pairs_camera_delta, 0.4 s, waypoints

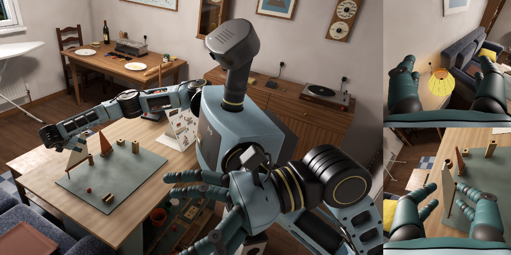R -508 64 1165, -5 15 99, 91 42 -2, 35, tips 19 -26 131, 19 26 131, -19 26 131, -19 -26 131. L -16 129 368, -96 29 1, -16 -56 81, 112, tips 19 66 131, 19 -66 131, -19 -66 131, -19 66 131. Base. Camera 924, 8 -84 -54

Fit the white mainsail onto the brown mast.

R: position x=+0 y=+1 z=+12 grip=-3 thumb thumb_x=+0 thumb_y=+2 thumb_z=+0 index index_x=+0 index_y=-3 index_z=+0 middle middle_x=+0 middle_y=-2 middle_z=+0 ring ring_x=+0 ring_y=+2 ring_z=+0 | L: position x=+0 y=+0 z=+0 rotation rx=+0.0 ry=+0.0 rz=-0.1 | base forward=+0 left=+0 turn_left=+0.0
